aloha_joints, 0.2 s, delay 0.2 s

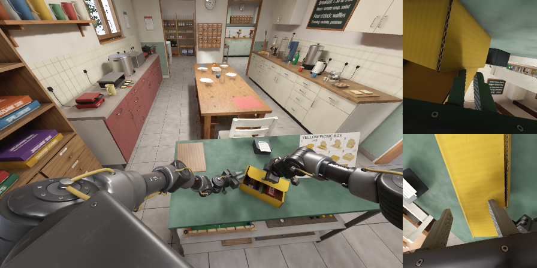R joints 85 2 -122 64 -37 -8 61, 678 -19 203, 41 22 -89, -90 -3 -43, 57. L joints 48 11 -120 40 39 -12 91, 688 98 85, 85 -44 -28, 46 89 0, 14. Torso joints 914. Base. Head 32 40. Camera 119 45 841, 66 41 -64, 53 -85 0
[0.834, 0.190, -2.099, 0.692, 0.673, -0.211, 1.587, 0.13, 1.488, 0.036, -2.133, 1.114, -0.638, -0.133, 1.073, 0.52, 0.914, 0.000, 0.000, 0.000, 0.557, 0.692]

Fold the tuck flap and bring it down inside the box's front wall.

[0.832, 0.184, -2.100, 0.677, 0.644, -0.205, 1.593, 0.13, 1.356, 0.000, -2.168, 1.000, -0.529, -0.206, 1.004, 0.42, 0.914, 0.000, 0.000, 0.000, 0.554, 0.694]
